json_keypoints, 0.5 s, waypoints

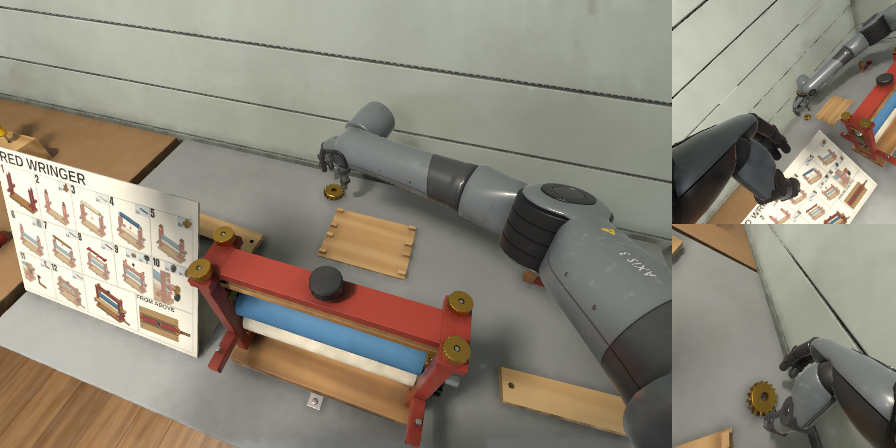R 736 0 66, 0 0 -100, 86 52 0, 63, tips 17 7 124, 27 86 125, 6 86 125, -13 40 67. L 375 350 448, 1 0 -100, -82 57 -1, 37, tips 17 -20 124, 26 -74 125, 6 -74 125, -13 -40 67. Base. Head 0 50. Camera 127 0 611, 64 0 -77, 0 -100 0
{"right": {"points": [736.3, 0.3, 185.5, 700.8, -21.5, 65.6, 771.6, 21.1, 65.4], "thumb": [16.6, 7.3, 123.6], "index": [27.2, 86.4, 124.7], "middle": [5.6, 86.4, 124.9], "ring": [-13.1, 40.3, 66.9]}, "left": {"points": [373.8, 350.9, 567.8, 351.8, 366.8, 447.5, 398.7, 333.9, 448.2], "thumb": [16.9, -20.1, 123.9], "index": [26.0, -73.8, 125.1], "middle": [5.6, -73.9, 124.5], "ring": [-13.1, -40.0, 66.7]}, "base": [0.0, 0.0, 0.000], "head": [-0.002, 0.881]}

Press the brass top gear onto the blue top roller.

{"right": {"points": [732.3, 5.6, 144.1, 696.8, -16.2, 24.2, 767.9, 26.5, 24.1], "thumb": [16.7, 7.4, 123.6], "index": [27.1, 86.3, 124.7], "middle": [5.6, 86.3, 124.9], "ring": [-13.3, 40.3, 67.0]}, "left": {"points": [373.8, 351.0, 567.6, 351.8, 366.9, 447.3, 398.8, 334.0, 448.0], "thumb": [17.5, -19.8, 123.5], "index": [25.8, -73.8, 125.2], "middle": [5.6, -73.7, 124.5], "ring": [-13.2, -40.0, 66.8]}}
